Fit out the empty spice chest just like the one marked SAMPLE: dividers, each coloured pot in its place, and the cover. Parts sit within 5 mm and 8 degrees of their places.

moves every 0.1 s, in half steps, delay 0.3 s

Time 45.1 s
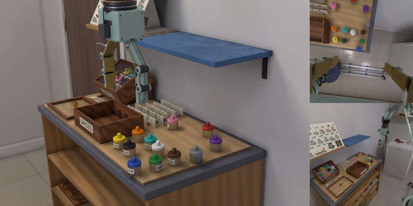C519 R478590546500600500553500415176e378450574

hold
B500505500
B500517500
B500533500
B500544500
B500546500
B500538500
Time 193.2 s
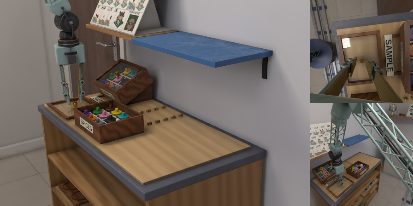C519 R407647712500600500595500530040e361458684

hold
hold
R500500500
hold
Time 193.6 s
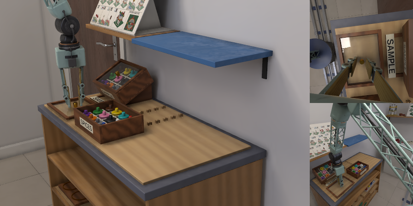C519 R407649712500600500595500530025e362459684

hold
R500498500
R500482500
R502462498
R511438485498500500500
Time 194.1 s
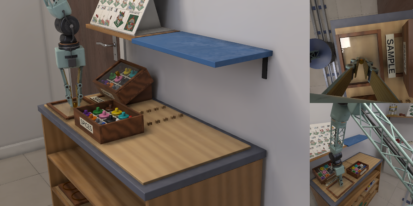C519 R407649712500600500595500530018e362459684

R526424469496502498500
R543424442494504498500
R558432421494504498500
R567446407494506500500
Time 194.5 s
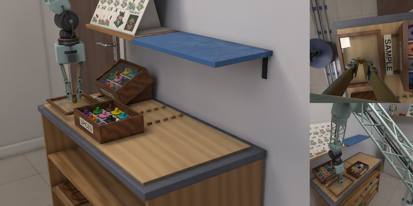C519 R409640710500600499595500530018e357452679

R569452401494506502500
R569462399
R571468397496502500500
R573474396
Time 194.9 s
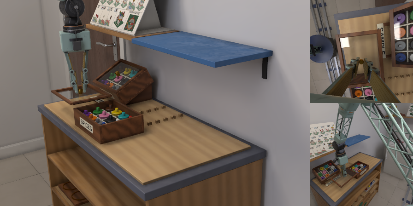C519 R419627696501600497596500527018e356447669

R573480396498500500500
R573490396502498500500
R571500397504496498500
R560514415504494496500
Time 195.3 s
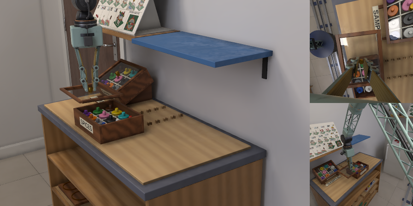C519 R433620675499600496597502525018e361446655

R545520438502492496500
R526520467
R507516488
R498510502
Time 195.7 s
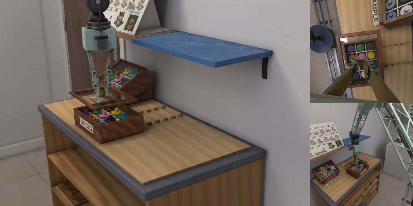C519 R449621653498600501596502529018e371451639

R498506502
hold
hold
hold
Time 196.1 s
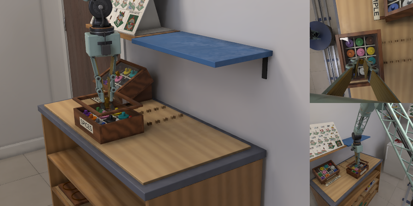C519 R451624650499600500595501530018e372453639

R500500502
hold
hold
R500514500502500502500
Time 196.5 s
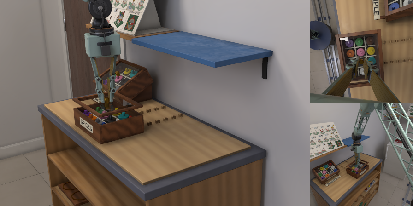C519 R451624650499600500595501530018e372453639

R500528500502500506500
R502532500
R500522498500500504500
R504510498
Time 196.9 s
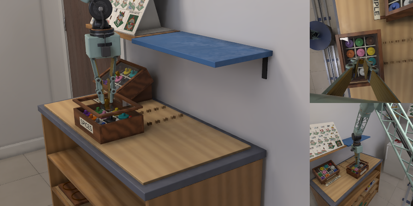C519 R451626651499600500595501530018e373454639

R506504498500500498500
R504504498500500496500
R500508500498500494500
R498508500498500494500
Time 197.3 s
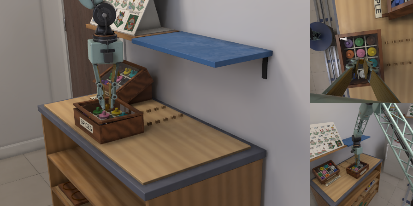C519 R451631650496600500595504530018e377458639

R498504500500500498500
hold
R500500500500500500500
hold
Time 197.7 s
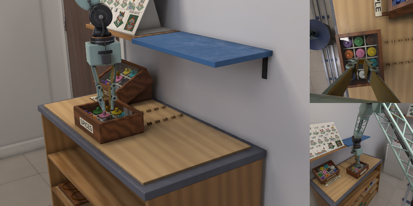C519 R451632651500600500595500530018e376457640

hold
R500502500500500500518
hold
hold
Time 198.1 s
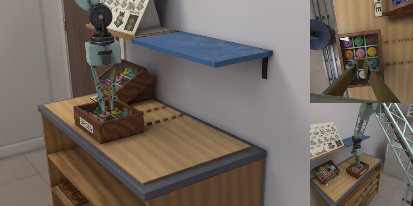C519 R451632650500600500595500530018e376457639

hold
hold
hold
R500494500
R500468500
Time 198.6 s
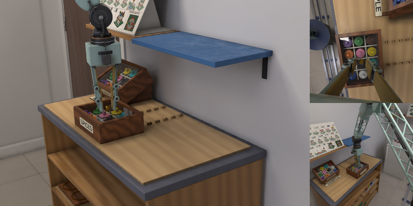C519 R451632650500600500595500530036e376457639

R496436498
R483408489
R465400478
R444404465
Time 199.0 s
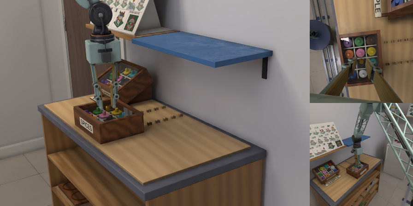C519 R451628650500600500595500530036e375456639

R432418457
R438436459
R451452470
R473474485
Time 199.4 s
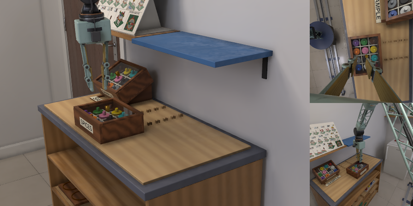C519 R443608645501600500595499530036e360443635

hold
hold
hold
hold
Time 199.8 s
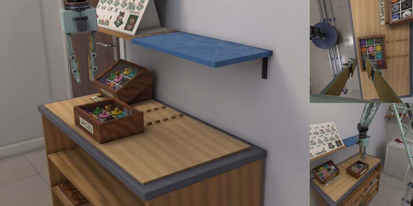C519 R434599640501600501595498530036e348433631

hold
hold
hold
hold
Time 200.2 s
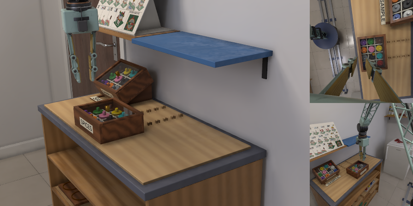C519 R434600640500600500595500530036e349434631

hold
hold
hold
hold
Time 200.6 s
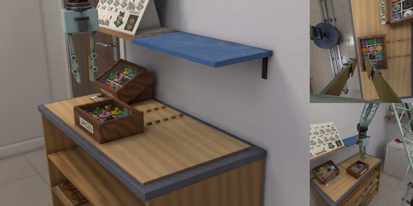C519 R434600640500600500595500530036e349434631

hold
hold
hold
hold
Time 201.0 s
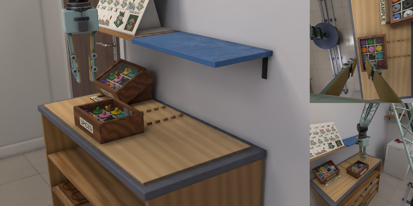C519 R434600640500600500595500530036e349434631

done
